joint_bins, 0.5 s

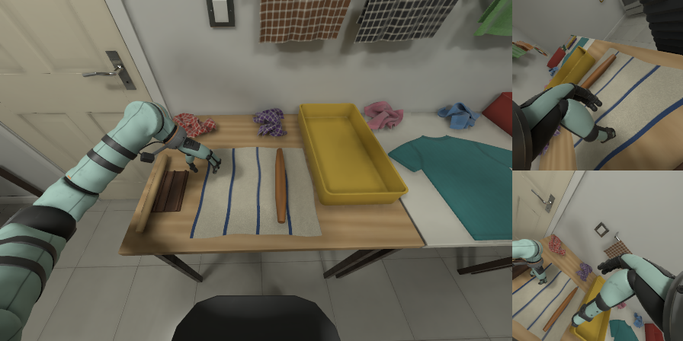R joints 157 38 -88 76 -105 114 -148, 404 44 550, 0 0 -100, 100 0 0, 81, tips 13 -10 103, 18 89 104, 3 90 105. L joints 51 44 -28 92 119 -101 -17, 506 155 101, 0 0 -100, 0 100 0, 44, tips 13 -11 105, 18 -67 105, 4 -67 105. Torso joints 225. Base. Head 0 43. Camera 152 1 543, 62 0 -78, 0 -100 0

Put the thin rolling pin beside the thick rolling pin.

128 128 128 128 128 128 128 255 128 128 128 128 128 128 128 128 128 99 166 154 117 160 116 89 136 128 128 128 128 128 128 128 128 128 128 128 128 128 128 128
